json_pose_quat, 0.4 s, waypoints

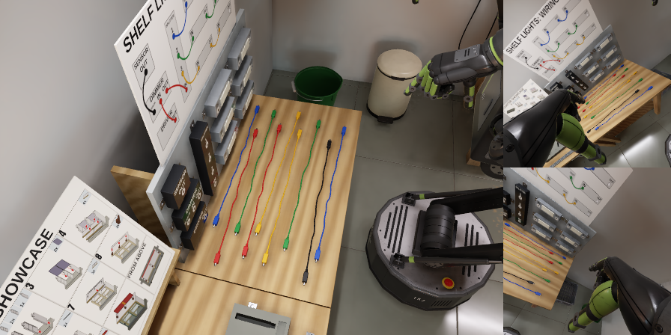R 424 -22 486, 0 0 -100, 100 0 0, 72, tips 15 -12 123, 16 105 124, 6 44 75, -10 40 66, -22 39 60. L 274 324 485, 0 0 -100, -100 0 0, 72, tips 15 12 123, 16 -105 124, 6 -44 75, -10 -40 67, -21 -39 61. Base. Camera 381 1006 1066, 25 -54 -80, -93 -36 -5
{"right": {"position": [0.424, -0.022, 0.486], "rotation": [0.000, -0.708, -0.707, 0.000], "gripper": 0.072, "thumb": [0.015, -0.012, 0.123], "index": [0.016, 0.105, 0.124], "middle": [0.006, 0.044, 0.075], "ring": [-0.010, 0.040, 0.066], "little": [-0.022, 0.039, 0.060]}, "left": {"position": [0.274, 0.324, 0.485], "rotation": [0.000, 0.708, -0.707, 0.001], "gripper": 0.072, "thumb": [0.015, 0.012, 0.123], "index": [0.016, -0.105, 0.124], "middle": [0.006, -0.044, 0.075], "ring": [-0.010, -0.040, 0.067], "little": [-0.021, -0.039, 0.061]}, "base": [0.000, 0.000, 0.000]}

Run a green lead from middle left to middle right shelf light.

{"right": {"position": [0.424, -0.023, 0.485], "index": [0.016, 0.106, 0.124], "middle": [0.006, 0.043, 0.075], "ring": [-0.010, 0.040, 0.067], "little": [-0.021, 0.039, 0.060]}, "left": {"position": [0.274, 0.324, 0.486], "rotation": [-0.001, 0.708, -0.707, 0.001], "index": [0.016, -0.106, 0.124], "ring": [-0.010, -0.040, 0.066], "little": [-0.021, -0.039, 0.059]}, "base": [0.014, 0.045, 0.015]}
